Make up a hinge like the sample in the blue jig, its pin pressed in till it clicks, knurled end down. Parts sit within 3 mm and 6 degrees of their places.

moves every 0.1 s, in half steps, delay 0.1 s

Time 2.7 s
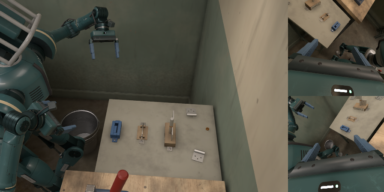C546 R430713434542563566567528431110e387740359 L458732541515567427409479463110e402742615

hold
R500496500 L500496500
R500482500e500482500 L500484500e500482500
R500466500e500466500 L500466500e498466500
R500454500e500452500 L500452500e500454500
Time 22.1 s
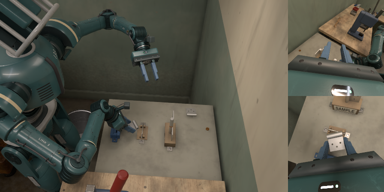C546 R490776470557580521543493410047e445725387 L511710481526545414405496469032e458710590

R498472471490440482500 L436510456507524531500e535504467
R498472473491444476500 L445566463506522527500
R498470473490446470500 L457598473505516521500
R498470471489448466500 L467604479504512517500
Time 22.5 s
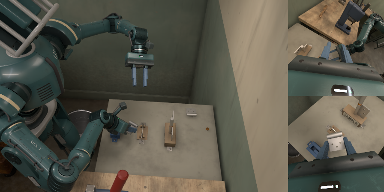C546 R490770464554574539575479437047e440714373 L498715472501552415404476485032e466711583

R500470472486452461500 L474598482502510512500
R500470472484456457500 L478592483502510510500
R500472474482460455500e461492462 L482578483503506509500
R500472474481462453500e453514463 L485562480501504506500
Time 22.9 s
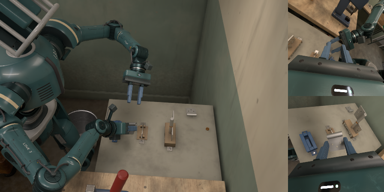C546 R490763458558563551581451468047e433708364 L493735468490554416406468491032e465719580

R502470474479466450500e448528466 L488544474
R502472474477470450500e446536470 L492530473
R502476476477476454500e451534476 L497512481500500500500
R501478478478480458500e452538483 L499504494
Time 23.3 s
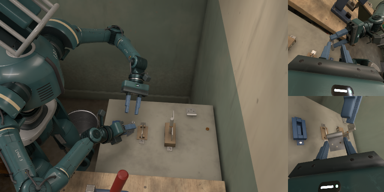C546 R490758452565550557563422497047e423712356 L491744463488553416406466492032e465724577

R503480482481484463500e453542487
R502484484485486467500e459540492
R500486488486490474500e466532495
R499488490489492480500e474522498
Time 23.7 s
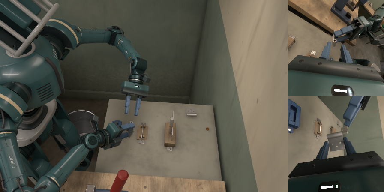C546 R491754448570541558540410515047e413720354 L491744463488554416406466492032e466725576

R501492496494496487500
hold
R500500500
R500500500
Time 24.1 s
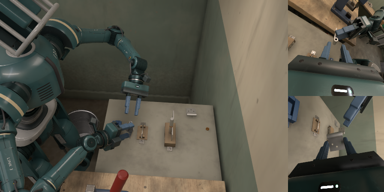C546 R491753448572538558533408520047e410723353 L491744463488554416406466492032e466725576

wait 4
L498510484
L498520469502502500500
L497522465
L497518469
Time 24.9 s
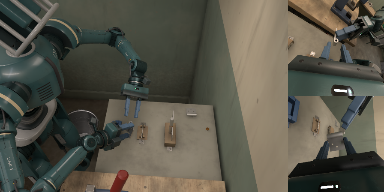C546 R490753448572538558533408520047e410723353 L491746460487554417406466492032e467726573

L498514475
L499510482500500498500
L499506492
L498502498
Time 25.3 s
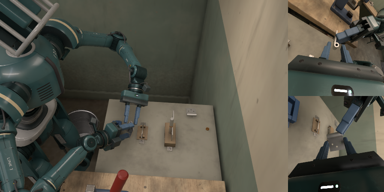C546 R491753448572538558533408520047e410723353 L490749454487554417406466493032e469729569

hold
L500500500500500500468
hold
hold
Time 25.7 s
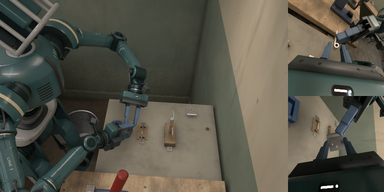C546 R491753448572538558533408520047e410723353 L490749454487555417406467493024e469729569

hold
hold
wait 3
R500500500500500500515
hold
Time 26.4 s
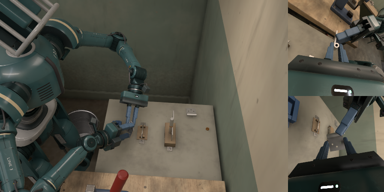C546 R491753448572538558533408520047e410723353 L490749454487555417406467493016e469729569

hold
hold
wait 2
R493494495
R480484483e474492484
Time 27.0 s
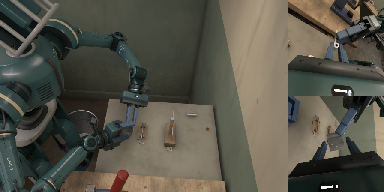C546 R491753448572538558533408520062e410723353 L490750454487555417406467492016e469729569

R481484475501500506500e472484482 L495504507500502498500
R496496473502498516500e488474484 L485514520503504492500
R520510477503498523500e515466494 L476526537506506487500
R539526486502500527500e538462502 L468538550509508483500
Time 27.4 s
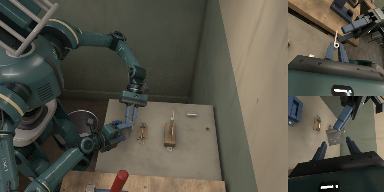C546 R488751443569542559538410520062e406720350 L489751456487556418405469494016e468728570

R546530493502500527500 L463544559509510479500
R543528494502498525500 L460548567511512477500
R529520492502500516500 L460546567511512477500
R513508496 L461542559509510479500
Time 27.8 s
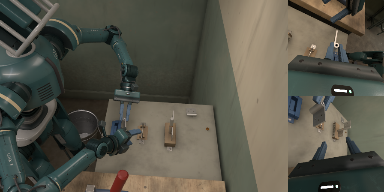C546 R496756441560552561554418518062e415711352 L482760468491563423401484498016e461726581

L466538552509508483500
L471534544508508485500
R500500500 L479530531506506489500
L487530520503504492500
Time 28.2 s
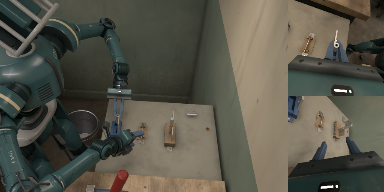C546 R498757441558554561556419518062e417710353 L474768479495569428400497504016e453721589

L495524509
hold
L500502500
hold
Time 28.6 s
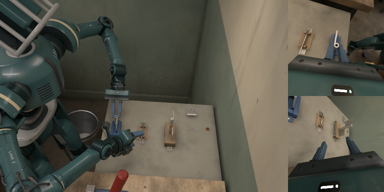C546 R498757440558554561556419518062e417710353 L473773482496570429400501506016e451721591

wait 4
L500502500
L500506500
L500510502502500500500
L500510502
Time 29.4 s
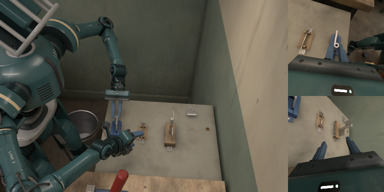C546 R498757440558554561556419518062e417710353 L473774482496571429400500506016e451721591

L500510500
L500510500
L500510500
L500510500
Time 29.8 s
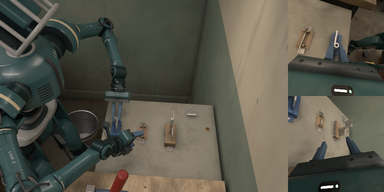C546 R498757440558554561556419518062e417710353 L473776482496571430400500506016e451722590

L500512500
L500512500
L500510500
L500508500
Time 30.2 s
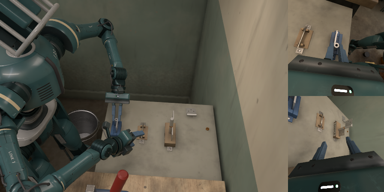C546 R498757440558554561556419518062e417710353 L473779482496571430400500506016e451723590

L500510500
L500510500
L500508502
hold
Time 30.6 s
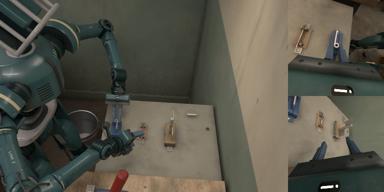C546 R498757440558554561556419518062e417710353 L473781482496571430400500506016e451724590

hold
L500502500
hold
L500502500500502500515
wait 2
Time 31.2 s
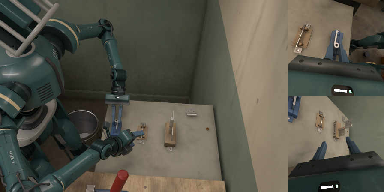C546 R498757440558554561556419518062e417710353 L473781482496571430400501506022e451724590

hold
L502488510
L504466527
L524460540500496498500
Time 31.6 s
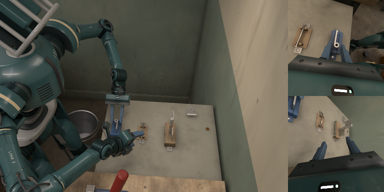C546 R498757440558554561556419518062e417710353 L473780483496571430400500507031e450723590

L558472545502490498500
L588488546502486500500
L603500542502484500500
L602506537502484500500
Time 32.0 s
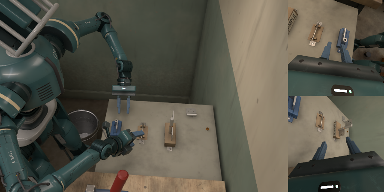C546 R498757440558554561556419518062e417710353 L483774492500572430400501501031e449716594

L594506534502486500500
L579506528504488501500
L569504524502490498500e518502489
L548504517502492498500
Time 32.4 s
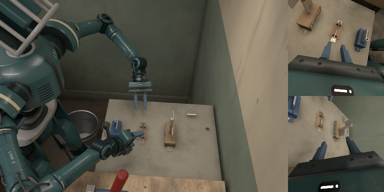C546 R498757440558554561556419518062e417710353 L503775499507573432400500491031e451718592

hold
L504500501
hold
hold
